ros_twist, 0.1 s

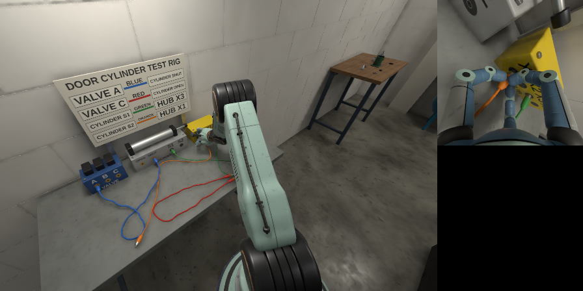R 569 -418 44, 77 -20 -60, 8 -91 40, 8, tips 0 -15 133, 5 2 127, -13 7 132. Base. Camera 19 143 703, 44 -59 -68, -80 -59 0

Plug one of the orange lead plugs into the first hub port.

twist: {linear: {x: 0.012, y: 0.002, z: 0.006}, angular: {x: -0.06, y: -0.10, z: -0.01}}
gripper: {position: 0.000}
thumb: {thumb_x: 0.000, thumb_y: 0.000, thumb_z: 0.000}
index: {index_x: 0.000, index_y: 0.000, index_z: 0.000}
middle: {middle_x: 0.000, middle_y: 0.000, middle_z: 0.000}
cmd_vel: {linear: {x: 0.000, y: 0.000}, angular: {z: 0.00}}
